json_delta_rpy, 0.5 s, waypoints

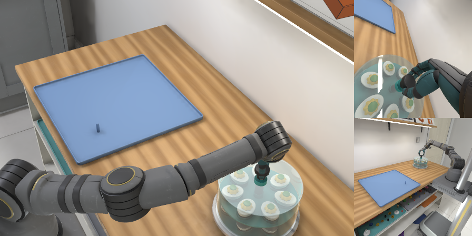R 610 -153 170, 0 -1 -100, 72 70 -1, 33, tips 12 16 105, 20 61 106, 5 61 106. Base. Camera 12 -769 1021, 38 67 -64, 87 -50 0

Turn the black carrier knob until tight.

{"arm": {"position": {"x": -1.4, "y": 0.0, "z": -0.4}, "rotation": {"roll": 0.1, "pitch": -0.1, "yaw": -59.2}, "grip": 0.19, "thumb": {"thumb_x": 2.2, "thumb_y": 17.0, "thumb_z": -4.0}, "index": {"index_x": -1.1, "index_y": -8.0, "index_z": -2.1}, "middle": {"middle_x": 0.0, "middle_y": -7.3, "middle_z": -3.1}}}
